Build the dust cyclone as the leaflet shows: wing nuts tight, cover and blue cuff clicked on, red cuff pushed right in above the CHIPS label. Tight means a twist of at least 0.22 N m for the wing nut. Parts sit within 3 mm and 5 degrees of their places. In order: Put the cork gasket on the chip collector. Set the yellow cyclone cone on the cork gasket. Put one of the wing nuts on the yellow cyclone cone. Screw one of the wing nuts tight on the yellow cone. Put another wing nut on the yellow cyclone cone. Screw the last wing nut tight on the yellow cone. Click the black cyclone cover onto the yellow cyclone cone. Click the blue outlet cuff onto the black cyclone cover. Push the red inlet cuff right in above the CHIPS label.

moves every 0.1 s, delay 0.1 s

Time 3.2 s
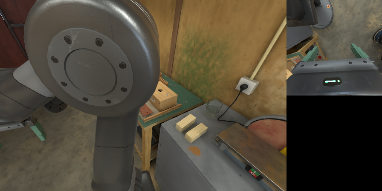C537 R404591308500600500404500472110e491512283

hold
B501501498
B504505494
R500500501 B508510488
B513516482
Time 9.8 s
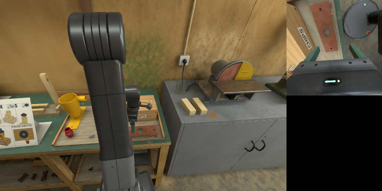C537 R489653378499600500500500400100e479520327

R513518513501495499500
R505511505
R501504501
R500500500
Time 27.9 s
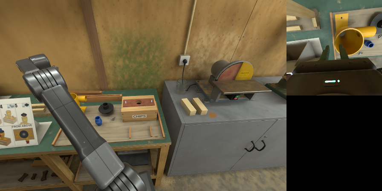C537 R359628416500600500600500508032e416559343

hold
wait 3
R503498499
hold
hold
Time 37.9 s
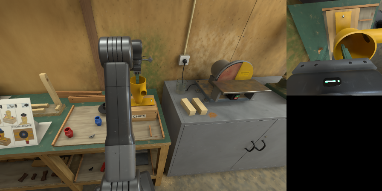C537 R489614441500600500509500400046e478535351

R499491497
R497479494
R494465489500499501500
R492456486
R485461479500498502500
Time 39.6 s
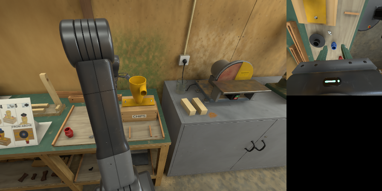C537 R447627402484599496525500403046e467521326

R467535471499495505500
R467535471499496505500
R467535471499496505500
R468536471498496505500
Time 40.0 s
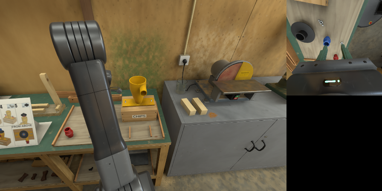C537 R433643390478597493531500405046e460523327

R469537471498496505500
R472537473499495505500
R476537476499495505500
R483532480498496504500
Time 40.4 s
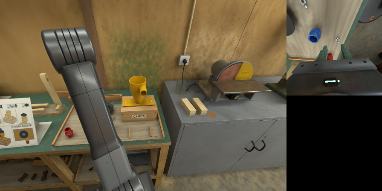C537 R420659379472596489537500407046e451529333

R488524485498497503500
R494514491499498503500
R498506496
R500501498
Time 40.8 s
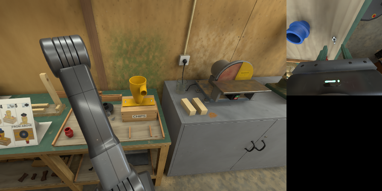C537 R415668373469594486541500409046e447532336

hold
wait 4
R502499500
hold
hold
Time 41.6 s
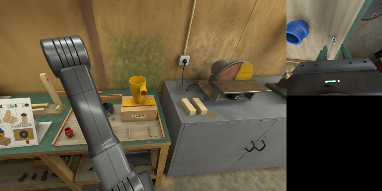C537 R415668373469594486541500409046e447532337

hold
R501510500500501500497
R502521500500502500500
R502524500
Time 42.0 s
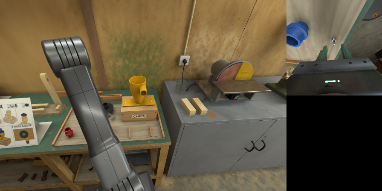C537 R415673374468594486540500408046e445535340

R502520499
R501511499
hold
R501500499
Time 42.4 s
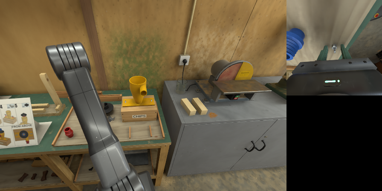C537 R416678374468594486539500408043e444538343

hold
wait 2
R500499499500500500460
R500499500500500500460
R501499500500500500460
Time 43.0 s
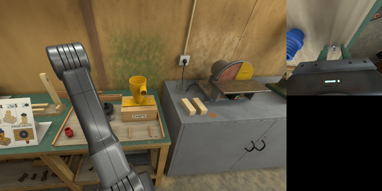C537 R416679373469594486539500408043e443538343

hold
hold
R500499499501500500477
hold
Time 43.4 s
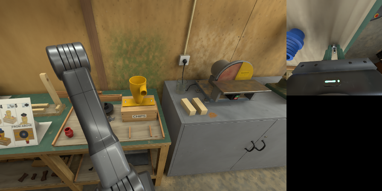C537 R416679374469594486539500408016e443538343

R500499499500500500500
hold
hold
R502493499
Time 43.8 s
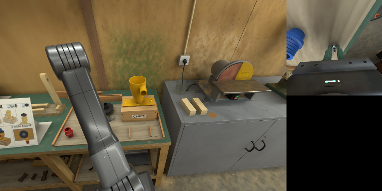C537 R416678374469594487539500408016e443538343

R505480500
R507465500
R509453500
R510447500
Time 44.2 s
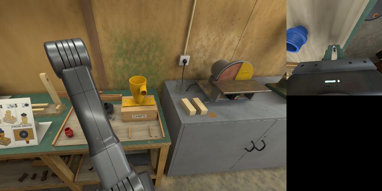C537 R418668374469594487539500408016e450530335

R511444501
R510443501
R510443501
R512444501
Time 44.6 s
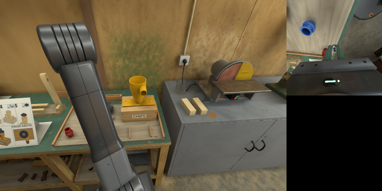C537 R422644374469594487539500408016e461520319

R514445503
R519448505
R526451509
R533457514
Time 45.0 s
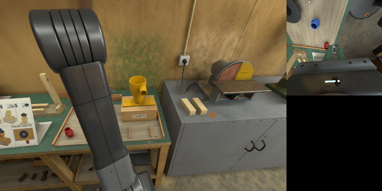C537 R427624376469594487539500408016e468516310

R539464518
R544472521
R547478522
R548481523
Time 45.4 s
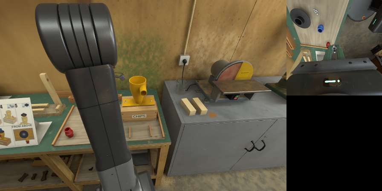C537 R446607384468594487539500408016e476514308

R549482524
R549484525
R548486526
R548488527
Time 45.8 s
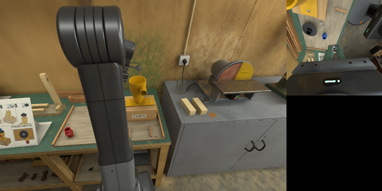C537 R464600393468594487539500408016e479515313

R548490528
R547493530
R546496531
R545500533
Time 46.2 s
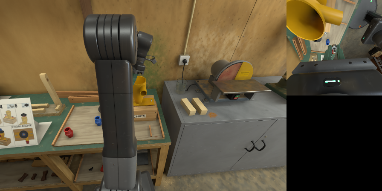C537 R487596407468594486539500408016e486521329

R544503534
R543507534
R542512534
R536522530
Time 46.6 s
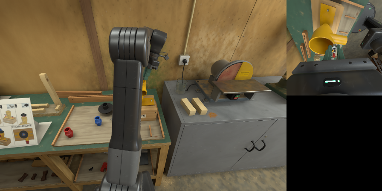C537 R506598422468594486540500408016e494532345

R528535523
R516546514
R503552505
R495554498
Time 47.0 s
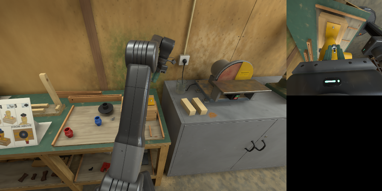C537 R516614431468594486540500408016e499541355

R492552495
R493544494
R494533495
R496522497
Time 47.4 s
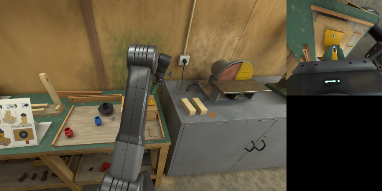C537 R514635430468594486539500408016e499544359

R497513498
R499508498
R499506499
R499505499
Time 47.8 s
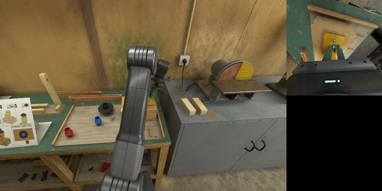C537 R513641429469594487539500408016e499545360

hold
R500500498
hold
hold
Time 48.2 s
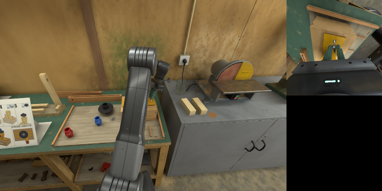C537 R513642429469594487539500408016e499545360

R499499499
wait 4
R498499499
hold
hold
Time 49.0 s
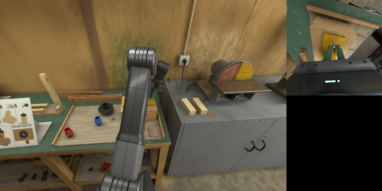C537 R513642429469594487539500408016e499545360

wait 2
R500501498
R501502499
R502503499
R502503500
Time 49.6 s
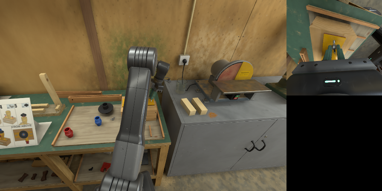C537 R513643430469594487539500408016e499546361

R501504499
R500503499
R499502499
R498500499
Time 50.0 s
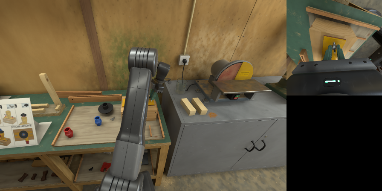C537 R514645430469594487539500408016e499547361

R498500498
R498500498
R498501498
R498503498
